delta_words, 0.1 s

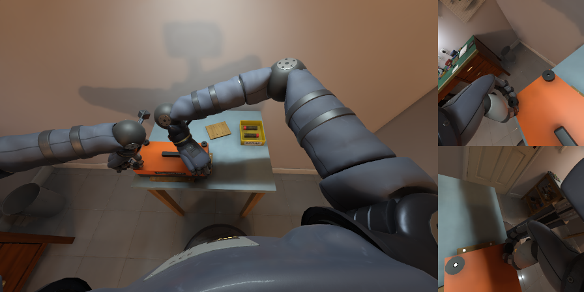R -65 484 248, -5 100 6, 72 8 -69, 22, tips 15 27 125, 24 63 126, 6 64 125, -10 40 66, -21 39 59. L -309 484 257, 8 100 -1, 99 -8 -11, 18, tips 15 -31 124, 23 -64 125, 6 -63 125, -10 -40 65, -21 -39 58. Base. Head -14 55. Camera 569, 0 82 57, 100 0 0

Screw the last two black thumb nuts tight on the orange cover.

R right 0 cw 6 close 18t501516496i499493498m500491497r500500497l500500497 L up 1 cw 7 close 16t502477492i499510497m499509496r500500497l501500498 B500500500
